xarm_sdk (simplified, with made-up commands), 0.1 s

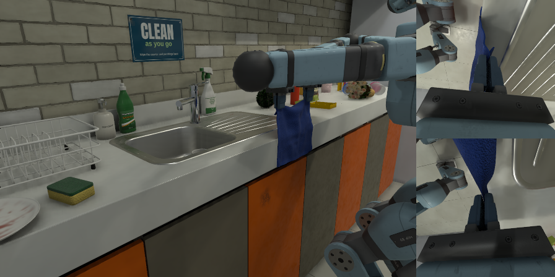R 461 31 1044, 0 -1 -100, 100 -1 0, 4. L 461 256 1046, -1 0 -100, 100 0 -1, 4. Camera -126 1160 1228, 72 -64 -28, -67 -74 -4
right.set_servo_cartesian([461.4, 31.4, 1044.4, 180.0, 0.4, 89.4])
right.set_gripper_position(32)
left.set_servo_cartesian([461.1, 255.6, 1046.0, -179.3, 0.1, 90.1])
left.set_gripper_position(35)

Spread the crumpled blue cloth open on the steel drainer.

right.set_servo_cartesian([512.1, 31.8, 1026.4, 179.7, 0.3, 89.5])
right.set_gripper_position(0)
left.set_servo_cartesian([512.3, 255.2, 1028.0, -179.5, 0.1, 90.1])
left.set_gripper_position(47)
